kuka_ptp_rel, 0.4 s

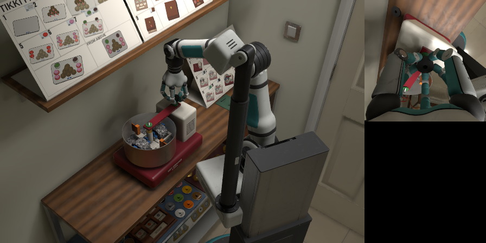R joints -21 8 107 0 65 -162, 500 172 1123, 0 0 -100, -100 -6 0, 32, tips 0 -24 145, 24 -8 145, 14 19 145, -14 19 145, -23 -7 145. Torso joints 701. Base. Camera -832 675 2286, 68 -28 -68, -37 -93 0

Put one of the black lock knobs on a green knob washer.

PTP_REL {A1 -0.06, A2 0.58, A3 0.52, A4 0.00, A5 -1.10, A6 0.06}
GRIP(17.0)
